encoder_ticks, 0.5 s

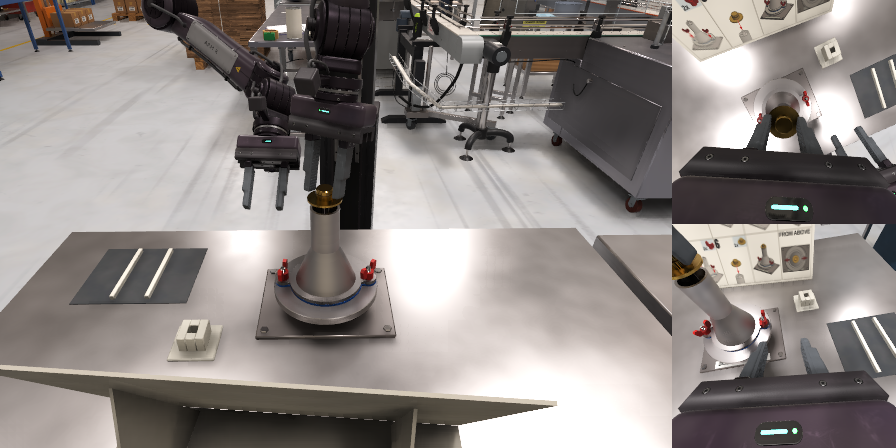R joints 8 32 -72 95 42 -40 -143, 447 -84 918, 76 6 -64, 8 -100 0, 47. L joints 89 15 -121 83 -49 -8 -42, 535 42 1006, 22 -8 -97, -35 -94 0, 36. Torso joints 946. Base. Camera 1079 142 1296, -83 -13 -54, -15 99 0
2137,2407,1228,3130,2521,1587,424,47,3063,2221,668,2993,1487,1961,1574,36,946,0,0,2048

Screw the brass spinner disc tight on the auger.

2136,2407,1227,3130,2523,1587,423,47,3031,2122,700,2796,1346,2137,1622,36,946,0,0,2048
